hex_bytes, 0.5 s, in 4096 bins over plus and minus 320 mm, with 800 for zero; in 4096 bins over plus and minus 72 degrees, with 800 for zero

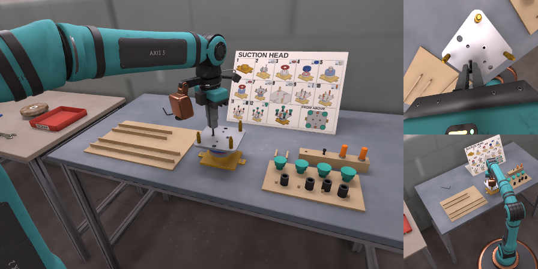R 6 360 677, 0 100 0, 54 0 -84, 9. Camera 1315, -4 51 86, 100 8 0

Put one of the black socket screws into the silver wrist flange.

7FE7FD860800800800FF2
